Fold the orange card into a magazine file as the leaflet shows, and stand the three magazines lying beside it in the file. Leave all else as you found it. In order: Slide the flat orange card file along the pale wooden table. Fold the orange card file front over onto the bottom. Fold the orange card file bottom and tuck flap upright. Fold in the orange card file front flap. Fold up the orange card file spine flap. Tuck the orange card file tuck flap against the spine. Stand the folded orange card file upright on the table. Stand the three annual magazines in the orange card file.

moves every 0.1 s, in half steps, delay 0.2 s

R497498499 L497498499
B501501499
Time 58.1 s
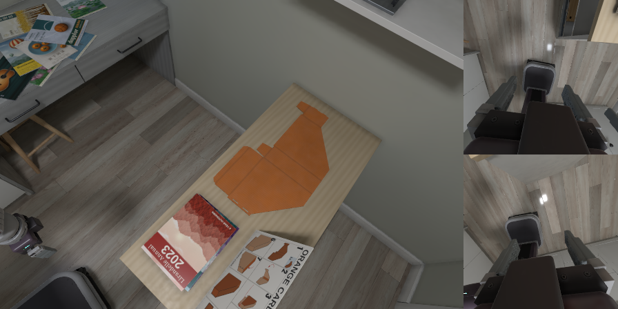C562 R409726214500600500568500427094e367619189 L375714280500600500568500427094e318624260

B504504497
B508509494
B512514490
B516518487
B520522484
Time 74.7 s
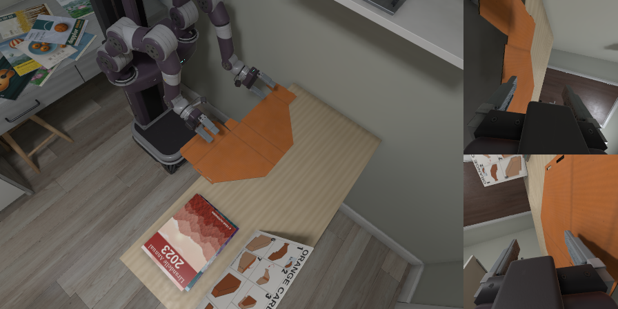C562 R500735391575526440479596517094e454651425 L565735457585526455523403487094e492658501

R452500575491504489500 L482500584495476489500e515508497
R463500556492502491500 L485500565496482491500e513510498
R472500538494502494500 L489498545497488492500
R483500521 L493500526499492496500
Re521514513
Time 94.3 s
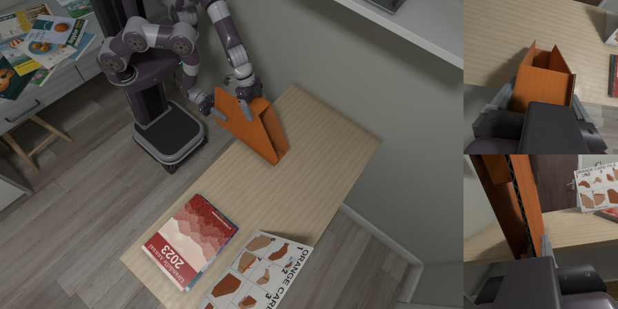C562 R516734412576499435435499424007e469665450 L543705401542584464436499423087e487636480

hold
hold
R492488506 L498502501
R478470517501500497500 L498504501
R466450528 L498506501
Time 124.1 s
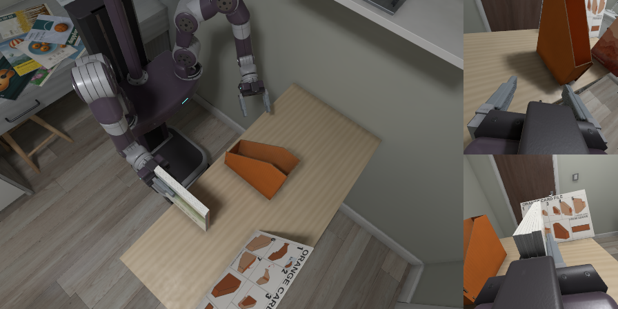C562 R474699315576502435435501424025e423631365 L546721410525547415404500472094e506630463

R570384497491502494500
R583390505490500492500
R590396510492500491500
R590396512492500491500
R583394527493500493500
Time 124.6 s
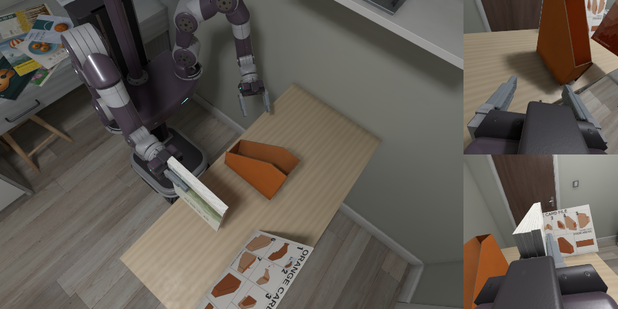C562 R488675313575501434434500425025e419620383 L546721410525546415404500472094e506630463

R575394544
R568394563494498492500
R562396572
R560398576
R561402577
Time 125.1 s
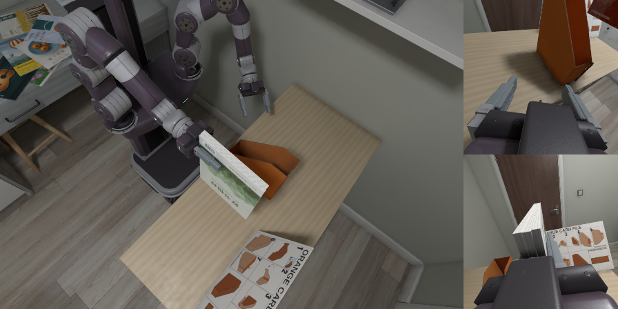C562 R510651321573498432432500427025e416616391 L546721410525547415404500472094e506630463

R564416585
R564432592
R561456592
R555474586
R546488573
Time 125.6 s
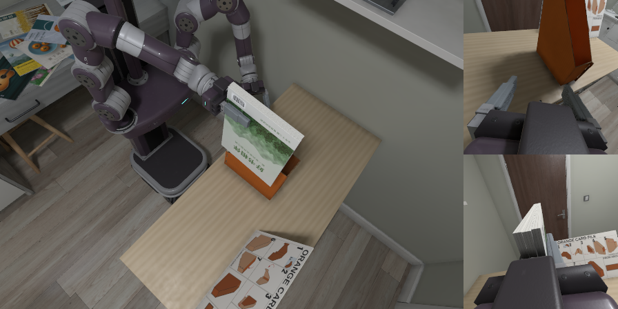C562 R526630343573498432432500427025e417615394 L546721410525547415404500472094e506630463

R533490557
R517490532
hold
hold
hold
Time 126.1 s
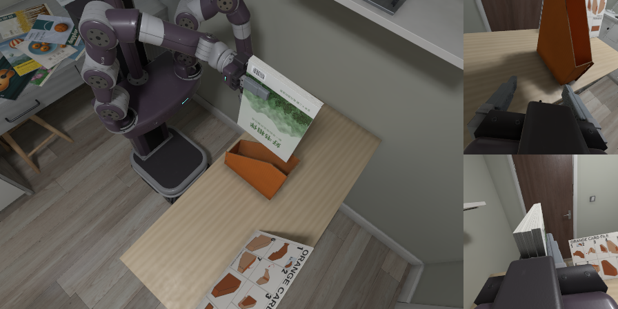C562 R537628360574497433433501426025e426616397 L547721411525546415404500472094e506630463

hold
hold
hold
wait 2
R497522499
R499554498
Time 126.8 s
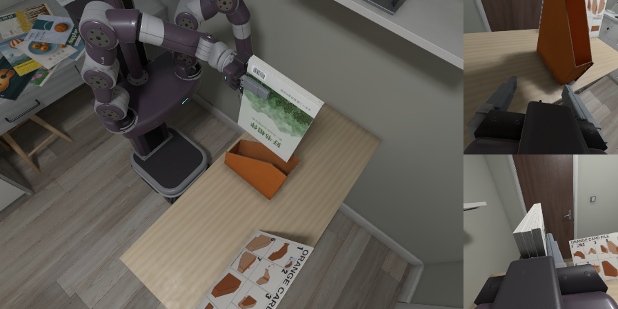C562 R537628360574496433433500426025e426616397 L547721411525546415404500472094e506630463

R507588493
R512604485
R516616480
R516612480
R507610488
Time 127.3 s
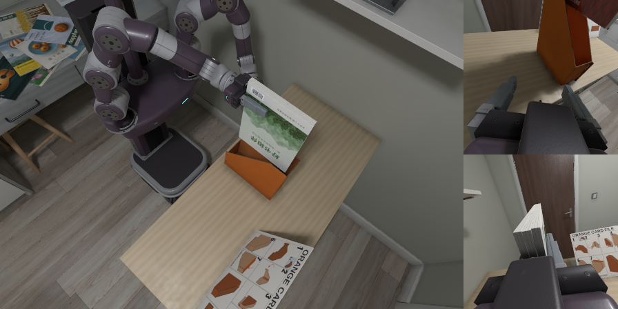C562 R540648358574494433433501425025e433619396 L547721411525547415404500472094e506630463

R499608496
R496606501
R496598501
R496588501
R496576501
